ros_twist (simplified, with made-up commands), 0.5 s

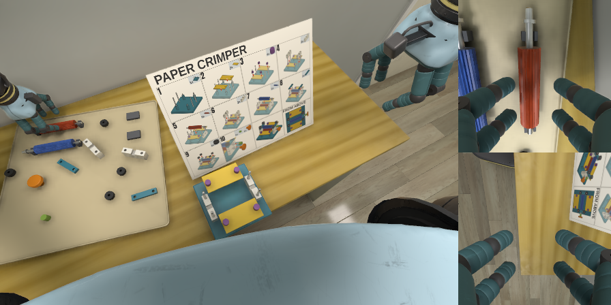R 323 -342 305, 0 0 -100, 97 24 0, 40, tips 19 -28 131, 19 28 131, -19 28 131, -19 -28 132. L 604 424 59, 17 0 -99, 99 1 17, 36, tips 18 26 132, 19 -27 131, -19 -27 131, -19 27 131. Base. Head -13 63. Camera 115 -14 602, 44 -10 -89, -22 -98 0

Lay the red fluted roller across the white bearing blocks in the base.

right_twist: {linear: {x: 0.000, y: 0.000, z: 0.000}, angular: {x: 0.00, y: 0.00, z: 0.00}}
right_gripper: {position: 0.040}
right_thumb: {thumb_x: 0.000, thumb_y: 0.000, thumb_z: 0.000}
right_index: {index_x: 0.000, index_y: 0.000, index_z: 0.000}
right_middle: {middle_x: 0.000, middle_y: 0.000, middle_z: 0.000}
right_ring: {ring_x: 0.000, ring_y: 0.000, ring_z: 0.000}
left_twist: {linear: {x: -0.003, y: -0.007, z: -0.037}, angular: {x: 0.00, y: 0.00, z: 0.00}}
left_gripper: {position: 0.036}
left_thumb: {thumb_x: 0.000, thumb_y: 0.000, thumb_z: 0.000}
left_index: {index_x: 0.000, index_y: 0.000, index_z: 0.000}
left_middle: {middle_x: 0.000, middle_y: 0.000, middle_z: 0.000}
left_ring: {ring_x: 0.000, ring_y: 0.000, ring_z: 0.000}
cmd_vel: {linear: {x: 0.000, y: 0.000}, angular: {z: 0.000}}
head: {pan: 0.00, tilt: 0.00}
